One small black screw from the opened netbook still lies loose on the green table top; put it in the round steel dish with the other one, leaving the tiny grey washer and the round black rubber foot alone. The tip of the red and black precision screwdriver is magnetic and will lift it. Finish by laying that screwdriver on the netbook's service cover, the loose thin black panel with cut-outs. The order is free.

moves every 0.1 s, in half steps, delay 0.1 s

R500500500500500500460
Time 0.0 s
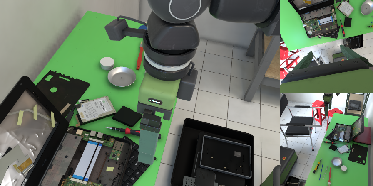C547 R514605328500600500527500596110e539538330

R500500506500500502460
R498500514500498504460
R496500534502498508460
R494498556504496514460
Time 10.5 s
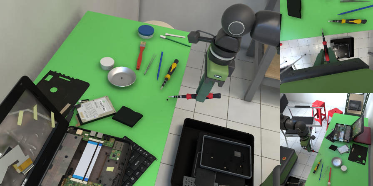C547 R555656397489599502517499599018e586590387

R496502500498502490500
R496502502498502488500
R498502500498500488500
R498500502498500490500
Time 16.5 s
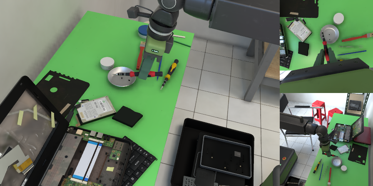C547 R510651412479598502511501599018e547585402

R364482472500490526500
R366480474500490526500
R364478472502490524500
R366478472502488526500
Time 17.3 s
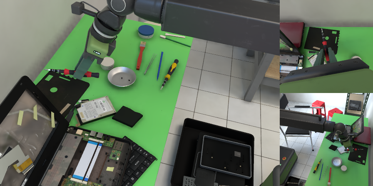C547 R464645403454589499499501600018e520585397

R452488488
R476492496500498506500
R490496498
hold
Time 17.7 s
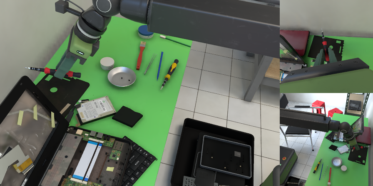C547 R454642401448585498496500600018e513585396

hold
hold
R500504500
R500516500e502516498
R500534500e500534498
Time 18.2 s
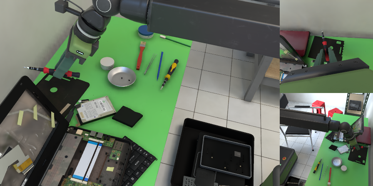C547 R454642401447585498496500600018e513585396

R500552500e498548498
R500566500e496556498
R500570500e496556496
R500568500e498556496
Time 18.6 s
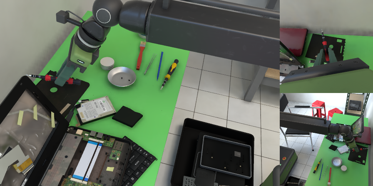C547 R454651401448585498496500600018e513592396

R500566500e500556498
R498560502e500556500
R498550502e504554502
Re504536502
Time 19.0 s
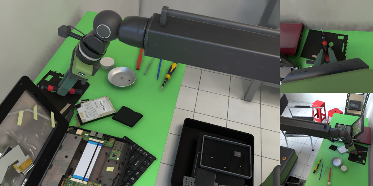C547 R454661401448585498496500600018e513602396

R500514500
hold
hold
R500500500500500500516
hold
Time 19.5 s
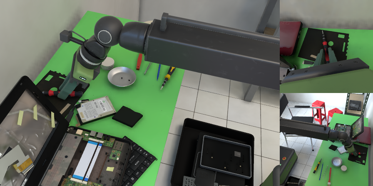C547 R454664401447585498496500600018e513607396

hold
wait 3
R500498500
R500486500e500486498
R500468500e500470498
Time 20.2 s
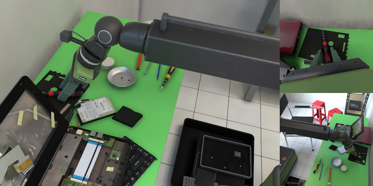C547 R454664401447585498496500600034e514607396

R500448500e502452498
R500434500e508444500
R500428500e510444500
R500432500e506444500
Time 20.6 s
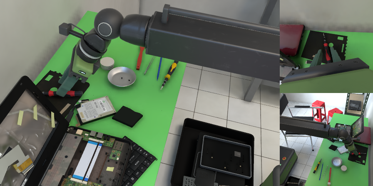C547 R454657401447585498496500600034e514600396

R500434500e504444500
R500436500e500444500
R500444500e496444498
R500460500e492454498
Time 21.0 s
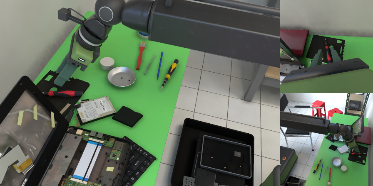C547 R454646401446584498496500600034e515590396

hold
hold
hold
hold
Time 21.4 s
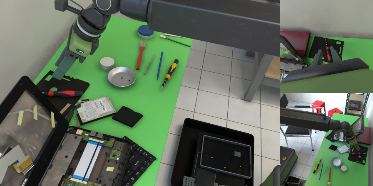C547 R454641401447585498496500600034e513584396

hold
hold
hold
hold
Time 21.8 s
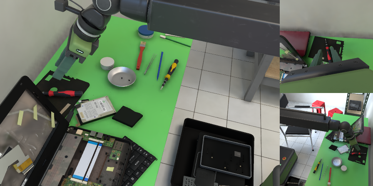C547 R454641401447585498496500600034e513584396

hold
hold
hold
hold
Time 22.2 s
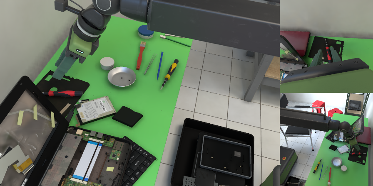C547 R454641401447585498496500600034e513584396

done
